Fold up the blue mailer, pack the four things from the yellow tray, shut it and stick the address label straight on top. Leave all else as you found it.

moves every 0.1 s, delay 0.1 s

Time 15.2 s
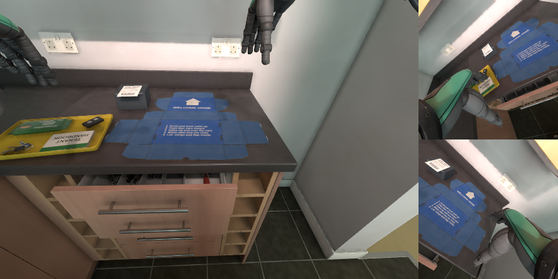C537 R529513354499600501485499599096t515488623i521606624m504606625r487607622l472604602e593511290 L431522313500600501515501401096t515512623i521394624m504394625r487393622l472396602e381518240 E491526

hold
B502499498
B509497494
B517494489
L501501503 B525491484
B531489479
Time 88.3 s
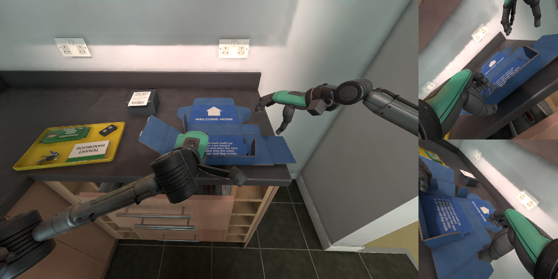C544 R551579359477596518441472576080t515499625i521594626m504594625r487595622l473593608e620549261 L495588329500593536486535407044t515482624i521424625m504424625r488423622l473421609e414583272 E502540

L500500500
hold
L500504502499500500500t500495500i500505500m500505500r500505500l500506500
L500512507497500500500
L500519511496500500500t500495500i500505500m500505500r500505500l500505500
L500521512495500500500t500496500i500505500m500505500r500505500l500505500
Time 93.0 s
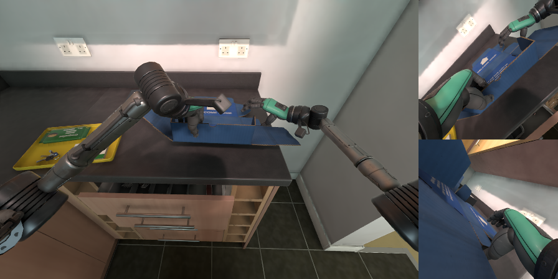C544 R545598385443574536438433540080t515499625i521594626m504594625r487595622l473593608e592569279 L492575340501600508475508403000t516459624i521446626m503449624r487452621l472450609e417572285 E502540

L499538489509500499500
L499543488511500499500
R498498500 L499543489511500499500
R491490499 L500534492509500499500e486509477
R483481498 L500524495506500499500
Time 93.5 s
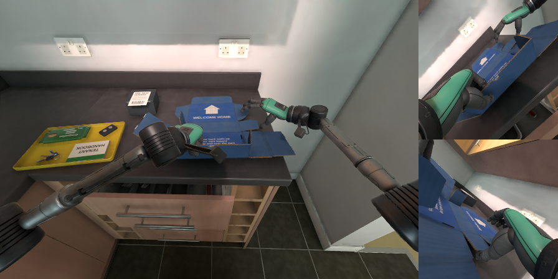C544 R545597386443574536438433540080t515499624i521594626m504594625r487595622l473593608e592569279 L491593336503597523475523406000t516459624i521446626m503449624r487453621l472450609e409580271 E502540

R476477498 L500514498503500500500
R475480500 L500508500t500469483r501503498
R483488500t501501500 L500505501
hold
Rt502502500
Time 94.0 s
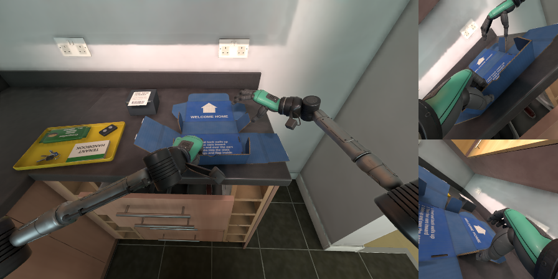C544 R535588385443574536437433540081t514498624i521594626m504594625r487595622l473593608e593568279 L492600335503595530476529408000t516459624i521446626m503449624r488454620l472450609e407581268 E502540

Li498525487m501505498r500502499
hold
hold
hold
R499500502
hold
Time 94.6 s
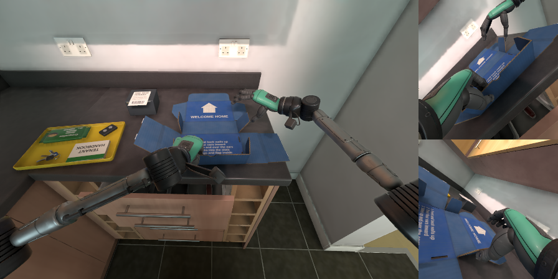C544 R535589385443574536438433540080t515499624i521594626m504594625r487595622l473593608e593569279 L491599335503595530476529408000t516459624i521446626m504449624r487454620l472450609e407581268 E502540

hold
hold
R493500506500497500500 L500507502
R485500510500494500500 L500509502
R473501512500492500500
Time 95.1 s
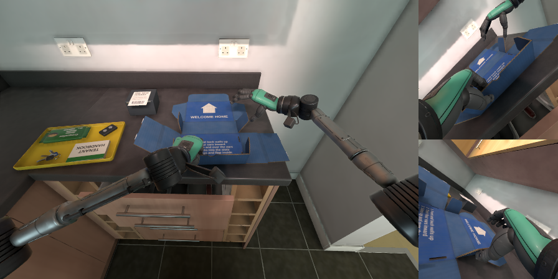C544 R533588387442574534437433538080t516499624i521594626m504594625r487595622l473593608e591568281 L491600336503595530476530408000t516459624i521446626m504449624r487454620l472450609e406581268 E502540

R467505510500493500500
R463510507t500502501 Lt499469483i497526486m501504498r501502500
R465516503e481501506
R472518501
R481517501500500500500
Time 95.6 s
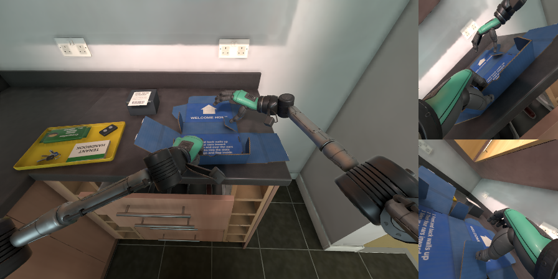C544 R517593390440574530434433533080t515499625i521594626m504594625r487595622l473593608e578566289 L492600336503595530476530408000t516459623i521446626m505449624r488453621l472450609e407581268 E502540

R490512501
R498504501
R506495502
R513487502
R525479503t500499499
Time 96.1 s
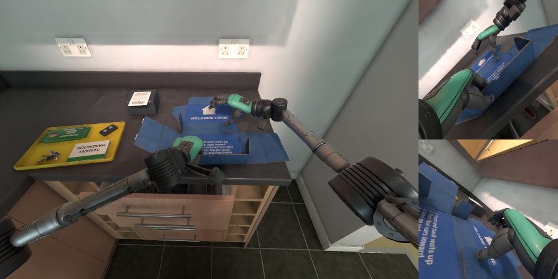C544 R515595390440574530434433533078t515501625i521594626m504594625r487595622l473593608e575566289 L492600336504595530476530408000t516459623i521446626m505449624r488453621l472450609e407581268 E502540

R536475502500500500500 L500508502t499469484m500503499
R544475499t500498499 L500504501
R546480493499500499500 L500500499
R546491484498500497500
R544501475497500495500e539500477 L500500500
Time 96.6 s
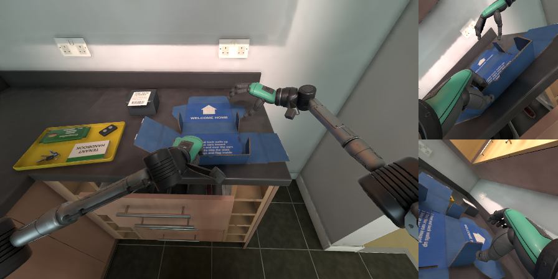C544 R534583387441575530433434534080t515499624i521594626m504594625r487595622l473593608e586563286 L491600335503596529476529407000t516459624i521446626m505449625r488453621l472450609e407581267 E502540

R543506470497499495500e539500473
R543507469498499495500e536499472
R543510469498499496500e531500471
R542512470498500497500e528499471
R539518471498500498500
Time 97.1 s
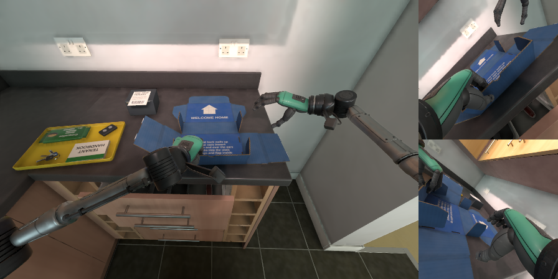C544 R556587372447581527428441535080t515499624i521594626m504594625r487595622l473593608e605564272 L491599335503596529476529407000t516459624i521446626m505449625r488453621l472450609e407581267 E502540

R536522472
R528520478
R519514485
R508507493
R502502498
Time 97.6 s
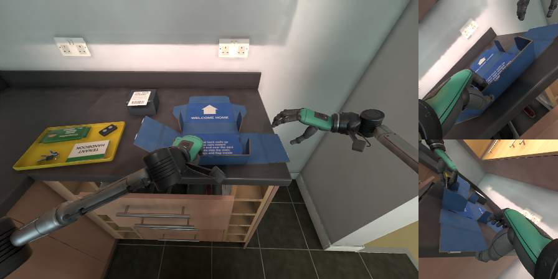C544 R571596361448582526427442536080t515499624i521594626m504594625r487595622l473593608e613565260 L491599335503596529476529407000t516459624i521446626m505449625r488453621l472450609e407581268 E502540

hold
R500500500 Li497527486
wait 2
R499501500 L500493501498500500500
R499503499 L500484503496500500500
R498504498 L500472506493500500500
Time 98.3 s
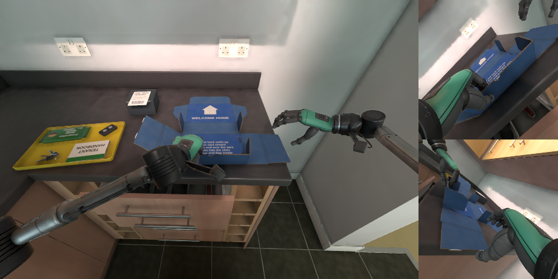C544 R571596361448582526427442536080t515499624i521594626m504594625r487595622l473593608e614565260 L491598335503596527476527407000t516459624i521446626m505449625r488453622l472450609e407581268 E502540

R498504498 L500466507491501500500
R498503499500501500500 L500468506492501500500r501504498e509487522
R498503499 L500476505494501500500
R491502498 L500486503497500500500
R484501498
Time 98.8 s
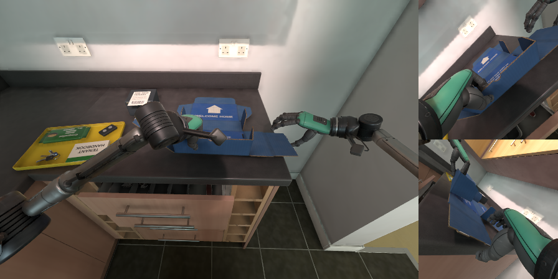C544 R570598360449582526427442537080t515499624i521594626m504594625r487595622l473593608e614566259 L492584337503599515475516404000t516459624i521447626m505448625r488452622l472450609e411576277 E502540

R480500499
R481500499 L499501499
R485500499 L500508498502500500500
R491499499 L500516496504500500500
R493498500 L501526493507500500500
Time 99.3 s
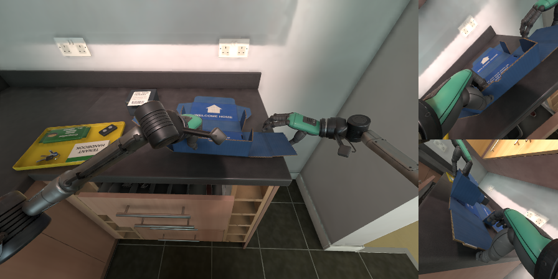C544 R562599360449582526427443537081t514498624i521594626m504594625r487595622l473593608e613567258 L491586337503599517476517404000t515460624i521447626m505449625r488452622l472450609e411576277 E502540

R493497500t501502501 L501533492509500500500
R490489499 L501531493508501499500
R486479499t502503501e505491501 L501524495506501499500
R480465499e507486503 L501516498
R473456499e506485505 L501511500501500500500
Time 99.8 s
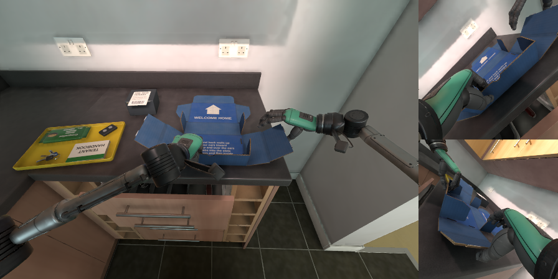C544 R557593360449582526427443537081t514499624i521594626m504594625r487595622l473593608e614566259 L491599335504596528476528407000t515460624i521447626m505449625r488452622l472450609e407581268 E502540

R466455499e503486508
R459460500
R453469500
R449478499
R456487499 Lt501469484
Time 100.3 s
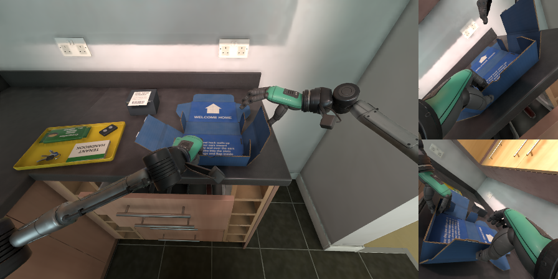C544 R537573359449582526427443537080t515499624i521594626m504594625r487595622l473593608e614560264 L491599335504595529476529408000t515460624i521447626m505449625r488452622l472450609e407581267 E502540

R468493500
R489495501
R507493501
R519485499e509490494
R521477496
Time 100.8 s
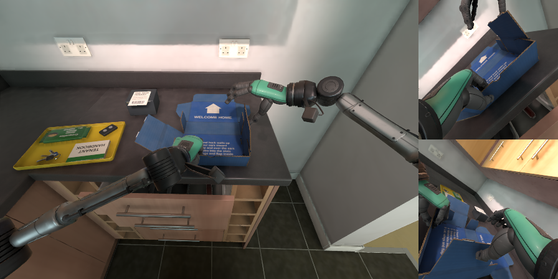C544 R529569359449582526427443537080t515499625i521594626m504594625r487595622l473593608e611559269 L492599335504595529476529408000t515460624i521447626m505449625r488452622l472450609e407581267 E502540

R514475495t501502500 L500503500
R506481496 L500501499
R501490498 L500500500
Rt499499500
Rt499498500
